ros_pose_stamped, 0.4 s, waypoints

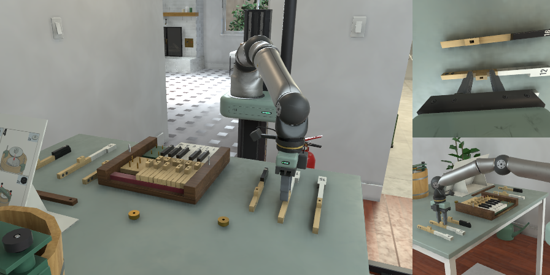R 704 284 32, -1 0 -100, -100 -1 1, 38. Base. Camera 1495 370 464, -88 -34 -34, -36 93 0
pose: {position: {x: 0.7036, y: 0.2838, z: 0.0316}, orientation: {x: 0.711, y: -0.703, z: -0.003, w: 0.002}}
gripper: {position: 0.0380}
base: {forward: 0.0000, left: 0.0000, turn_left: 0.000}

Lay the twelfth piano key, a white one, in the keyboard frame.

pose: {position: {x: 0.7035, y: 0.2836, z: 0.0304}, orientation: {x: 0.706, y: -0.708, z: -0.002, w: 0.000}}
gripper: {position: 0.0130}
base: {forward: 0.0000, left: -0.0008, turn_left: 0.000}
